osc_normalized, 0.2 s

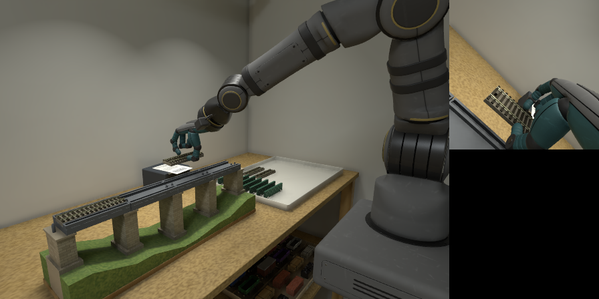R 513 193 1009, 23 5 -97, 97 1 23, 16, tips 14 19 91, 15 57 92, 5 38 53. Base. Camera 6 622 1181, 64 -74 -23, -76 -65 -1

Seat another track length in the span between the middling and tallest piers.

[-0.095, 0.269, -0.009, 0.005, -0.009, 0.007, 0.99, 0.006, 0.001, 0.000, 0.000, 0.000, 0.000, 0.000, 0.000, 0.000, 0.000, 0.000, 0.000]
